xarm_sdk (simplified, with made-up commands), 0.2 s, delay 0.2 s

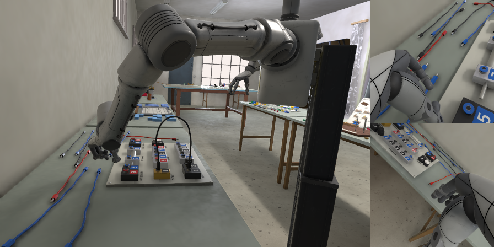R 309 -540 302, 0 0 -100, 71 71 0, 104, tips 9 -10 133, 25 112 135, 7 113 135, -11 113 131. L 593 359 75, -9 -37 -92, -99 13 4, 12, tips 16 -31 122, 18 -71 123, 7 -47 80, -11 -44 71. Base. Camera 17 1041 400, 38 -90 -20, -92 -40 5
right.set_servo_cartesian([308.6, -539.6, 302.2, -179.9, -0.1, 135.1])
right.set_gripper_position(850)
right.move_thumb(8.7, -10.1, 133.0)
right.move_index(24.9, 112.3, 134.9)
right.move_middle(6.5, 112.7, 135.3)
right.move_ring(-11.4, 113.2, 131.3)
left.set_servo_cartesian([593.3, 359.5, 75.3, 177.6, -22.3, -96.5])
left.set_gripper_position(102)
left.move_thumb(16.4, -30.6, 122.1)
left.move_index(17.7, -71.3, 123.4)
left.move_middle(7.0, -47.1, 80.4)
left.move_ring(-10.7, -43.6, 71.4)
base.move(0.0, 0.0, 0.0)

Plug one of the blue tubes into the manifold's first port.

right.set_servo_cartesian([308.6, -539.5, 302.2, -179.9, 0.0, 135.1])
right.move_thumb(8.8, -9.9, 133.1)
right.move_index(24.9, 112.2, 134.9)
right.move_middle(6.5, 112.7, 135.4)
right.move_ring(-11.4, 113.1, 131.4)
left.set_servo_cartesian([632.9, 356.3, 61.8, 179.2, -32.4, -69.9])
left.set_gripper_position(100)
left.move_thumb(16.3, -30.8, 122.1)
left.move_index(17.6, -71.2, 123.5)
left.move_middle(7.0, -47.2, 80.1)
left.move_ring(-10.7, -43.7, 71.3)
base.move(0.0, 0.1, 0.0)
